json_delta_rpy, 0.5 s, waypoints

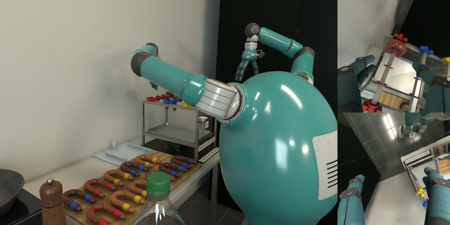R 330 -279 402, 0 0 -100, 0 100 0, 126, tips 0 -75 146, 12 74 147, -12 74 147. L 647 40 345, 28 -53 -80, -75 -64 16, 82, tips 0 50 145, 12 -49 147, -12 -48 147. Base. Camera -476 757 504, 81 -54 -23, -55 -83 1

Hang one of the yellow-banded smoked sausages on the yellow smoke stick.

{"right": {"position": {"x": -0.2, "y": -0.1, "z": -0.1}}, "left": {"position": {"x": -49.4, "y": 88.3, "z": 1.5}, "rotation": {"roll": 10.9, "pitch": 23.9, "yaw": 16.1}, "thumb": {"thumb_x": 0.0, "thumb_y": -0.1, "thumb_z": 0.1}, "index": {"index_x": 0.0, "index_y": 0.4, "index_z": 0.0}, "middle": {"middle_x": 0.0, "middle_y": -0.3, "middle_z": 0.0}}}
